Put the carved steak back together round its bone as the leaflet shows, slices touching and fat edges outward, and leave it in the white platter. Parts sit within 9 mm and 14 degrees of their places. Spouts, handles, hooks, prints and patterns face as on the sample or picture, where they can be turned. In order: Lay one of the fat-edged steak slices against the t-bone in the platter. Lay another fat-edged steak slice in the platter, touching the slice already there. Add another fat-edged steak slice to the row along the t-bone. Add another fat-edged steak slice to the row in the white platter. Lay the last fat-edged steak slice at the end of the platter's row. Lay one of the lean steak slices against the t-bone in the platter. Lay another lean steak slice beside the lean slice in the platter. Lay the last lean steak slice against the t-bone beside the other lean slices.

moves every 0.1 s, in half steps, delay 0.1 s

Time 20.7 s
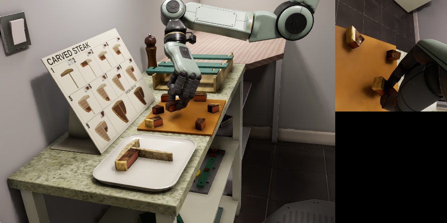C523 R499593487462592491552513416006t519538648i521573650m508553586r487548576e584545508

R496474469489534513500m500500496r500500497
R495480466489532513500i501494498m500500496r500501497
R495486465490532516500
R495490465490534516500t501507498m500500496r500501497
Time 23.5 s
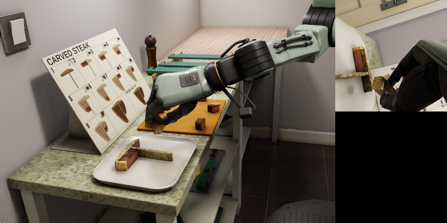C523 R487586441455576547411467468006t520538648i521573650m508554576r487552567e600547491

R488506462484534499500
R488506462484534499500
R488508460483534501500
R486510459483534501500
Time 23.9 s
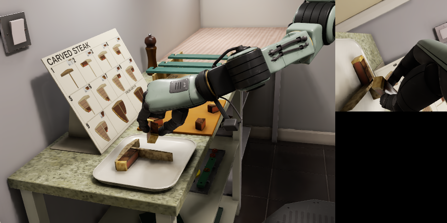C523 R485588432467582547406465496006t520538648i521573650m508554576r487552567e590542478

R488512460484532499500
R489514465487530500500
R489516469490526503500
R491516476493522502500
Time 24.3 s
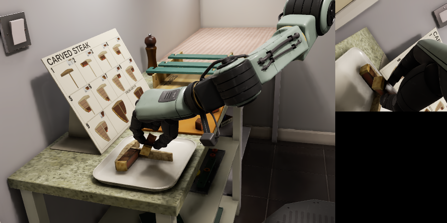C523 R483592424477587545409465523006t520538648i521573650m508554576r487552567e579533462

R496516486493518502500
R500512494496512501500
R501506498
R500500500500500500500
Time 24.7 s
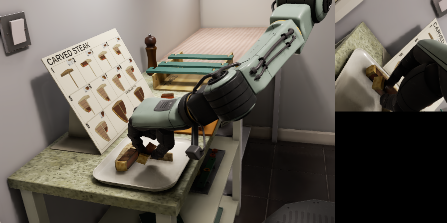C523 R482595421481588544413464534006t520538648i521573650m508554576r487552567e572524452

hold
hold
hold
Re503514503
R500498500e506530508
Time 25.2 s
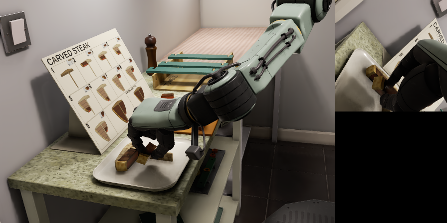C523 R482595421481588544413464534006t520538648i521573650m508554576r487552567e572523452

Re509542511
Re508542509
R500500500e506536506
Re503528503
